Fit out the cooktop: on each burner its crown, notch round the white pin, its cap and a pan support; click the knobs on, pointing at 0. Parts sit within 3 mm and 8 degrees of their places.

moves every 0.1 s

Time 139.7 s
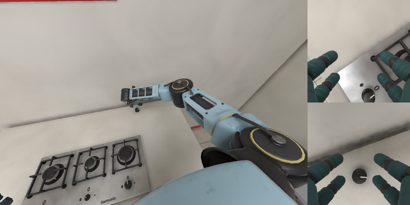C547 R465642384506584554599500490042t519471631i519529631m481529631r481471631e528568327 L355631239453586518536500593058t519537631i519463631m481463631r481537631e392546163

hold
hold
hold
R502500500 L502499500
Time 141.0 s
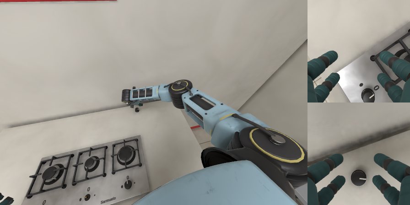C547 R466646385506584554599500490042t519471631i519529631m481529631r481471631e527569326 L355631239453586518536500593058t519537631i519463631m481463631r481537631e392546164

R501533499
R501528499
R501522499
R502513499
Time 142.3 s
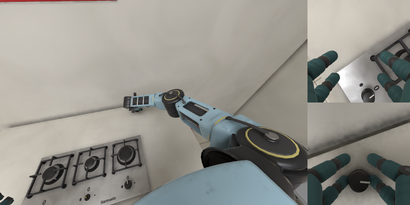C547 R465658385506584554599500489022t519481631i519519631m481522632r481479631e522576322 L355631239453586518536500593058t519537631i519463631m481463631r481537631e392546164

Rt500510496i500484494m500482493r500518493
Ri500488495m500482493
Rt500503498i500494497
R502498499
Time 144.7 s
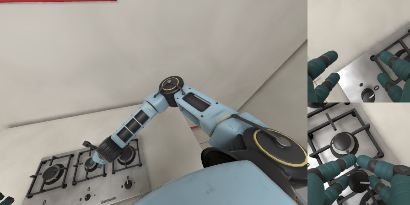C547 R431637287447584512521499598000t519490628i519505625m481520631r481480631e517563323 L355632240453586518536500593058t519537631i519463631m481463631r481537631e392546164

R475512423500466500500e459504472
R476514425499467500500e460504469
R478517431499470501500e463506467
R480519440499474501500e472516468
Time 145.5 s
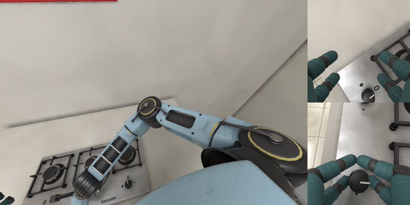C547 R419649250449584482467500594000t519490628i519505625m481520631r481480631e500573307 L356632240453587518536500593058t519537631i519463631m481463631r481537631e392546165

hold
hold
L501499499
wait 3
R501501500
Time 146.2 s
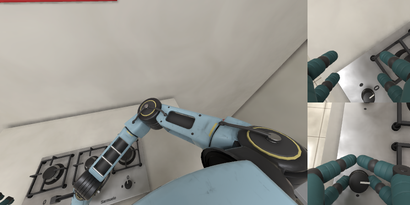C547 R418650250448584482466500594000t519490628i519505625m481520631r481480631e500574306 L355632240453586518536500593058t519537631i519463631m481463631r481537631e392546164

R500503500500501500500
R500505499500502500500
R500506499
R501506499
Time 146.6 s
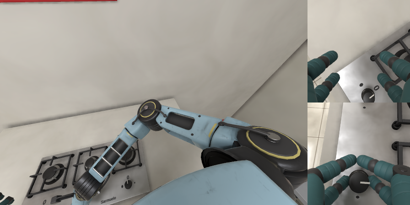C547 R418652250448584482468500595000t519490628i519505625m481520631r481480631e500575305 L355632240453587518536500593058t519537631i519463631m481463631r481537631e392546164

R501506500
R502506500
R502507500
hold
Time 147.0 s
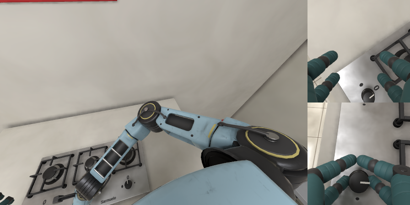C547 R418654250448584482468500595000t519490628i519505625m481520631r481480631e500576305 L355632240453586518536500593058t519537631i519463631m481463631r481537631e392546164

R501503499
hold
hold
hold
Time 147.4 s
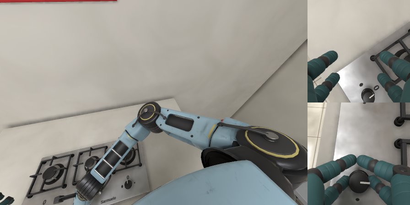C547 R418655250448584483468500595000t519490628i519505625m481520631r481480631e500577304 L355632240453586518536500593058t519537631i519463631m481463631r481537631e392546164

R501500500
Rt500499500i500502501m500485495r500514495
R501499500t500489502i500513504m500496498r500503498
Rt500478503i500526505m500511500r500489500
Rt500476503i500529505m500517501r500484501
R501496499m500518500r500483500
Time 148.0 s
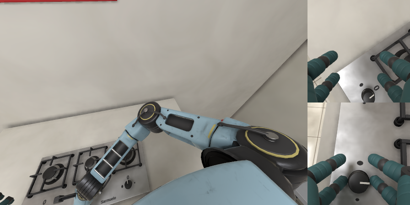C547 R418655250448584483468500595039t519471631i519525630m481528631r481472631e500577304 L355632240453587518536500593058t519537631i519463631m481463631r481537631e392546164

R502490499m500510500r500490500
R503484498i500505500r500496500
R504481495
R506483488
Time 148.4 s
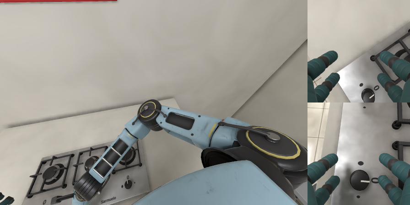C547 R418651249448584483468500595057t519463631i519536631m481537631r481463631e500575306 L355632240453586518536500593058t519537631i519463631m481463631r481537631e392546164

R509489480
R510497477
R509504480
R506509487
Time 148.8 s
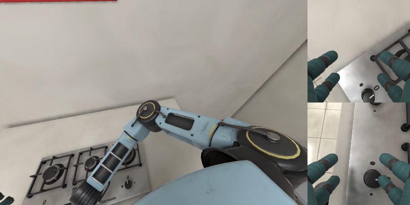C547 R421648243448584483468500595058t519463631i519537631m481537631r481463631e499575304 L355632240453586518536500593058t519537631i519463631m481463631r481537631e392546164

R504512494
R502511498e503512495
hold
Rm500497501
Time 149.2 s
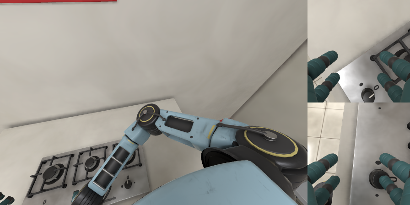C547 R421651241448584483467498595058t519463631i519537631m481539630r481463631e498578303 L355632240453586518536500593058t519537631i519463631m481463631r481537631e391546165

hold
hold
Rm500496502
R501501500t500489500i500511500m500508502r500490500
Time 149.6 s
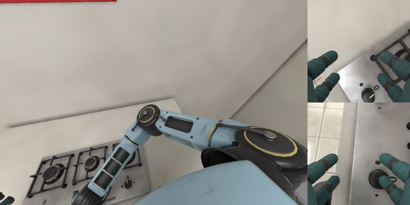C547 R421651241448584484468497595058t519463631i519537631m481539630r481463631e498578303 L355632240453586518536500593058t519537631i519463631m481463631r481537631e391546165

R501492500t500477500i500523500m500523501r500478500
R503481506497502500500t500476500i500527500m500530500r500473500
R508470517498506500500t500483499m500530496
R516465532499512500500t500491499i500511499m500512498
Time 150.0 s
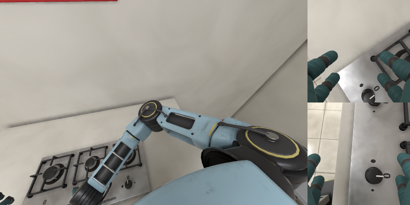C547 R423644244447584485471499596111t519437631i519564632m481568630r481436632e501576306 L356632240453587518536500593058t519537631i519463631m481463631r481537631e392546165

R523467546500518499500m500501499
R528471557500522499500t500498500m500497501
R532474564500524499500
R535477566500525499500
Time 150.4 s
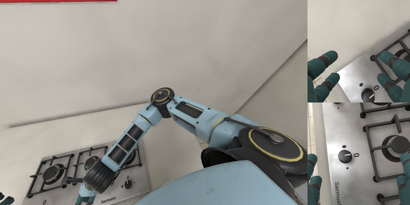C547 R432634263446584498496500600112t519434631i519566631m481567631r481434631e511571318 L355632240453586518536500593058t519537631i519463631m481463631r481537631e392546164

R538479566500524499500
R542482565500523499500
R544484565501522498500
R546485564501522498500
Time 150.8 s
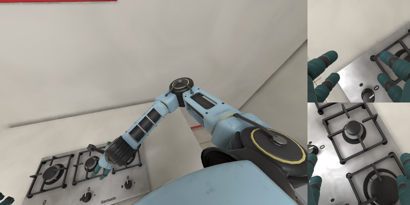C547 R444629283447584510519501598112t519434631i519566631m481567631r481434631e529567328 L355632240453586518536500593058t519537631i519463631m481463631r481537631e392546164

R548486563501522498500e557483515
R551487561500522499500e562481511
R554489559500521499500e565483505
R556490558500520499500
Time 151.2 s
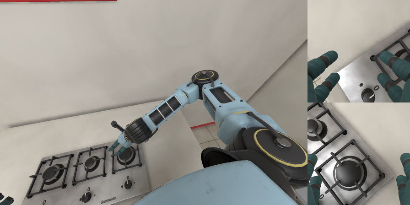C547 R463624307453585523546501589112t519434631i519566631m481567631r481434631e550561332 L355632239453587518536500593058t519537631i519463631m481463631r481537631e392546164

R557490556500520498500
R559491554500521498500
R561492552500521498500
R564494549500522499500
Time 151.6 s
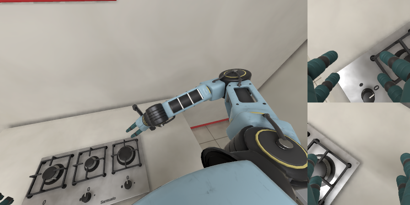C547 R482621325461586533565501576112t519434631i519566631m481567631r481434631e573557328 L355631239453586518536500593058t519537631i519463631m481463631r481537631e392546164

R567495545500522499500
R567496540500522499500
R564496536500520498500
R555497530500518498500
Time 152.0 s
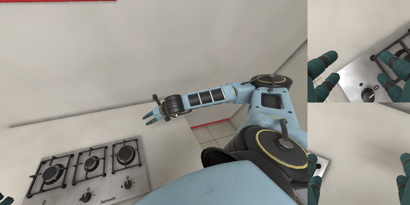C547 R504619339470586541582501558112t519434631i519566631m481567631r481434631e593555316 L355631240453586518536500593058t519537631i519463631m481463631r481537631e391546164

R542498523500514498500
R528499515500510499500
R515499508
hold
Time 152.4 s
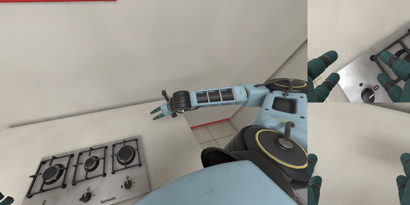C547 R513619344476587544587500549112t519434631i519566631m481567631r481434631e600554309 L355631240453586518536500593058t519537631i519463631m481463631r481537631e391546164

hold
hold
hold
hold
